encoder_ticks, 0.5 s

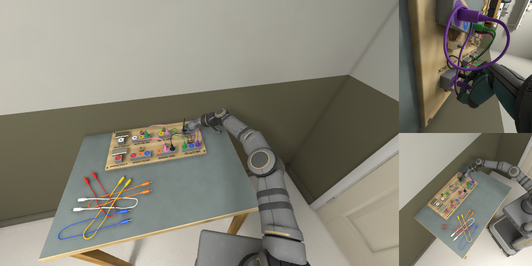R joints 3 78 52 43 11 47 -148, 649 318 57, 65 47 -60, -58 81 0, 2, tips 14 28 90, 15 47 92, 5 38 53. Torso joints 540. Base. Camera 20 171 654, 69 10 -71, 15 -99 0
2081,2930,2644,2537,2175,2580,362,2,14,28,90,15,47,92,5,38,53,540,0,0,2048

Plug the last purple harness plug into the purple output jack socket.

2082,2957,2649,2530,2178,2570,337,0,17,49,78,20,27,77,5,38,53,539,0,0,2048
